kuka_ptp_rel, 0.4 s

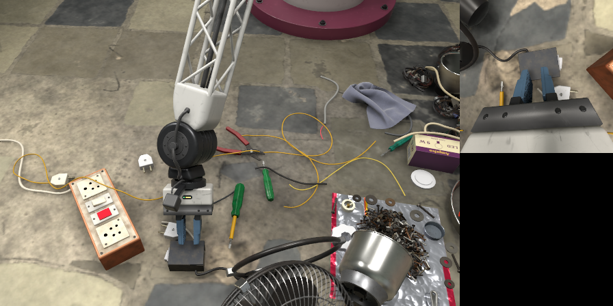R joints 65 96 32 13 -87 -17 -113, 535 -992 46, 52 -43 -73, -64 -77 0, 19. Camera 880 -1168 746, -50 41 -76, 64 77 -1

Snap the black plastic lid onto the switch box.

PTP_REL {A1 -0.28, A2 4.64, A3 -9.33, A4 3.83, A5 -2.55, A6 0.20, A7 2.90}
GRIP(19.0)
